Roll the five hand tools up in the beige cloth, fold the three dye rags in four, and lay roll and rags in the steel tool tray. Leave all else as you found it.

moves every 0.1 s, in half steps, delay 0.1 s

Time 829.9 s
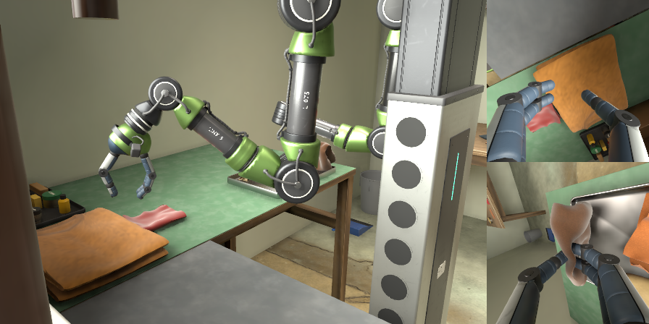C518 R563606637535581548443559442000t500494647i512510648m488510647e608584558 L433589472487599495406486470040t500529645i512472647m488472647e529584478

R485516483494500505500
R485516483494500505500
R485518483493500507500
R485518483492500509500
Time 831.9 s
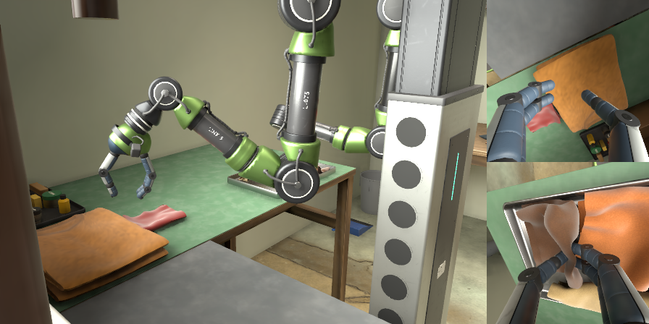C518 R553624626516596522434527430000t500494647i512510648m488510647e607584559 L433589472487599495406486470040t500529645i512472647m488472647e529584478

R501500498499500502500
hold
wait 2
R501500498503500499500
R501500498505500496500
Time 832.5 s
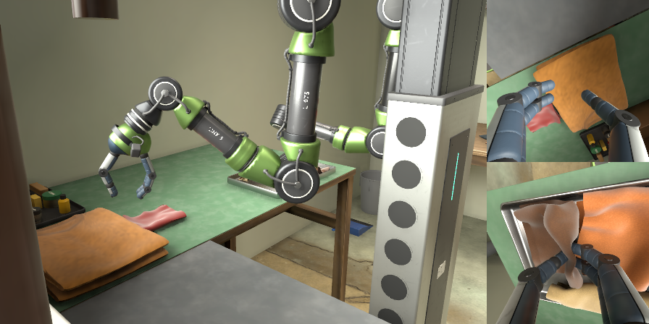C518 R552625626515597521434525430000t500494647i512510648m488510647e607584559 L433589472487599495406486470040t500529645i512472647m488472647e529584478

R499500497507500493500
R498500496511500491500
R496500495512500489500
R497502493515500486500
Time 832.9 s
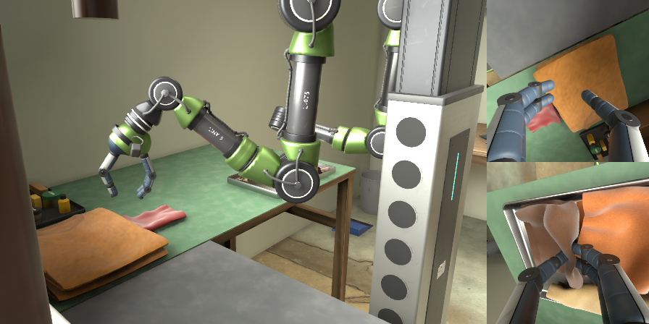C518 R552625626518595525435530431000t500494647i512510648m488510647e606584559 L433589472487599495406486470040t500529645i512472647m488472647e529584478

R496502492515500486500
R496502492517500485500
R495502494516500487500
R496502495516500487500
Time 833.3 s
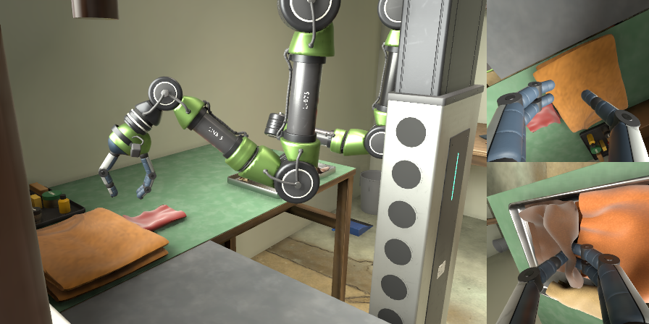C518 R552625625526591533438541434000t500494647i512510648m488510647e605584559 L433589472487599495406486470040t500529645i512472647m488472647e529584478

R496502495515500486500
R497500493513500487500
R496500495511500491500
R499500497509500494500
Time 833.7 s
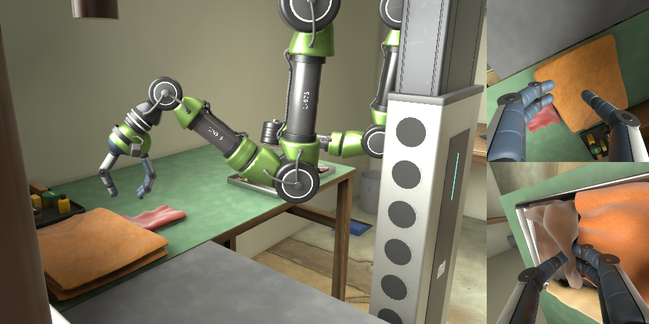C518 R551625624533585540441552438000t500494647i512510648m488510647e603584560 L433589472487599495406486470040t500529645i512472647m488472647e529584478

R499500497505500496500
hold
hold
hold
